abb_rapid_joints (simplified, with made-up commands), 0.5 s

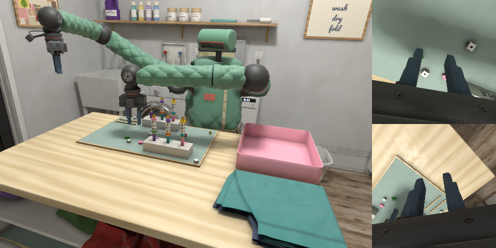R joints 19 121 -11 98 120 -95 52, 519 -739 1150, 0 0 -100, -77 -64 0, 28. L joints 105 -11 -90 86 -76 88 -86, 556 -405 941, 0 0 -100, 5 100 0, 34. Torso joints 478. Camera 1542 -135 1322, -93 -3 -36, -5 100 3
T_ROB_R: MoveAbsJ [19.2,121.1,-10.8,98.1,120.2,-95.5,51.8], v10, fine, tool0;
T_ROB_R: g_MoveTo 27.9;
T_ROB_L: MoveAbsJ [104.9,-11.0,-90.0,86.4,-75.5,88.0,-85.7], v10, fine, tool0;
T_ROB_L: g_MoveTo 34.0;
Set_torso [477.9];

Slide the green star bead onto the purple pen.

T_ROB_R: MoveAbsJ [19.3,121.1,-10.9,98.2,120.2,-95.4,51.9], v10, fine, tool0;
T_ROB_L: MoveAbsJ [102.6,-13.9,-92.6,80.2,-77.2,86.3,-75.1], v150, fine, tool0;
Set_torso [479.0];
